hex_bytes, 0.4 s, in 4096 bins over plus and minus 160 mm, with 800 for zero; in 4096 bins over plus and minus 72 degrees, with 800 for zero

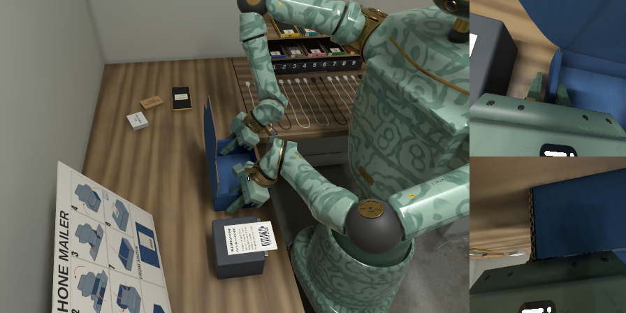R -13 739 754, -67 74 -11, 21 4 -98, 10. L 11 738 539, -58 81 -11, -16 2 99, 22. Base. Camera 766, 2 71 70, 100 -3 0

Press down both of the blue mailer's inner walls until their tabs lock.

800800800800800800FFF800800800800800800CF3800800800
